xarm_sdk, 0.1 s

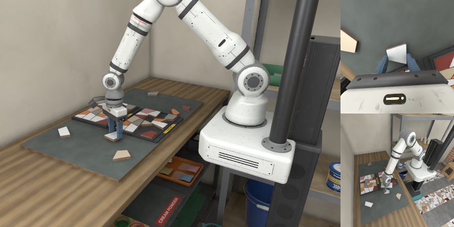R 524 183 37, 0 0 -100, 93 -36 0, 51. Base. Camera -115 985 573, 41 -82 -40, -89 -46 4
arm.set_servo_cartesian([523.9, 183.0, 37.3, 179.9, -0.3, 68.7])
arm.set_gripper_position(392)
base.move(0.0, 0.0, 0.0)

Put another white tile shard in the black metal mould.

arm.set_servo_cartesian([514.4, 172.2, 53.0, 180.0, -0.3, 59.7])
arm.set_gripper_position(346)
base.move(0.1, 0.0, 0.0)
